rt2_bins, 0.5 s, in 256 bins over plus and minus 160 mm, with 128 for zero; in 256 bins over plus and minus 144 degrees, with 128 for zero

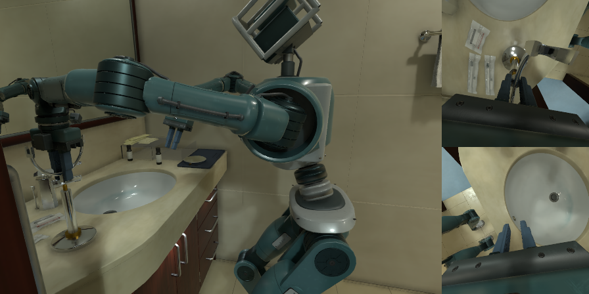R 453 -104 175, 24 36 -90, 94 -31 12, 22. L 578 277 189, 1 -1 -100, -100 8 -1, 18. Base. Camera 57 767 406, 21 -94 -25, -98 -22 -2

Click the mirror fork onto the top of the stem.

0 137 25 86 117 133 134 204 130 128 112 128 128 128 255 128 128 128
